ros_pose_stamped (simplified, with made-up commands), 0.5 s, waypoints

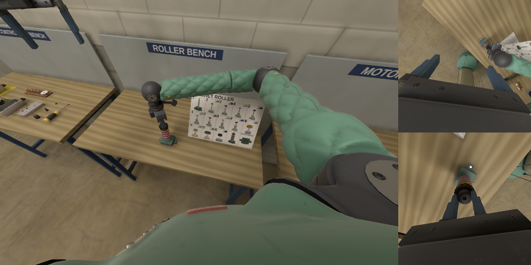R 656 22 181, 1 0 -100, -99 -14 -1, 30. L 686 237 590, 0 0 -100, 0 -100 0, 110. Base. Head -18 53. Camera 136 -20 740, 57 -19 -80, -31 -95 0
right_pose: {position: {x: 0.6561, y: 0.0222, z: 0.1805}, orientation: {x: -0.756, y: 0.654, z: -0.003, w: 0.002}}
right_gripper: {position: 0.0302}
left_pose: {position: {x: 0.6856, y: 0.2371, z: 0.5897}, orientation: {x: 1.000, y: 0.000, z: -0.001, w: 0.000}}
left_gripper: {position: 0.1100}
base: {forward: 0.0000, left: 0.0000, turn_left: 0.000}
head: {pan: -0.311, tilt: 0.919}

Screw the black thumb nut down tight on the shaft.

right_pose: {position: {x: 0.6561, y: 0.0231, z: 0.1804}, orientation: {x: -0.787, y: 0.617, z: -0.003, w: 0.001}}
right_gripper: {position: 0.0432}
left_pose: {position: {x: 0.6856, y: 0.2373, z: 0.5896}, orientation: {x: 1.000, y: 0.000, z: -0.001, w: -0.001}}
base: {forward: 0.0002, left: 0.0001, turn_left: 0.000}
